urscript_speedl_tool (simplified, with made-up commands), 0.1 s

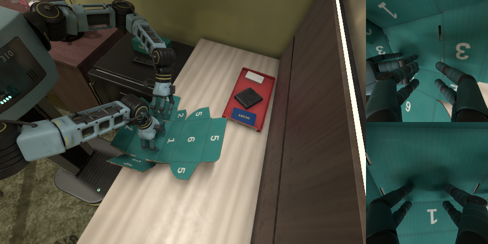R -80 651 328, 22 98 2, 27 -8 96, 55, tips 18 -33 130, 19 37 131, -19 38 131, -19 -38 131. L -57 612 430, -2 84 -55, 40 51 76, 30, tips 19 23 132, 19 -23 131, -19 -23 131, -19 22 131. Base. Camera 1534, 4 84 54, 100 -4 0

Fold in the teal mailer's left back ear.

right: speedl(in_tool([0.000, 0.000, 0.000, 0.00, 0.00, 0.00]), a=5)
right: rq_move(66)
right: set_thumb([0.005, -0.025, 0.000])
right: set_index([0.000, 0.000, 0.000])
right: set_middle([0.000, 0.000, 0.000])
right: set_ring([0.000, 0.010, 0.008])
left: speedl(in_tool([-0.046, 0.087, -0.058, 0.16, 0.06, -0.30]), a=5)
left: rq_move(232)
left: set_thumb([0.000, -0.012, -0.010])
left: set_index([0.000, 0.032, -0.015])
left: set_middle([0.000, 0.027, -0.015])
left: set_ring([0.000, -0.030, -0.015])
set_base([0.000, 0.000, 0.00])
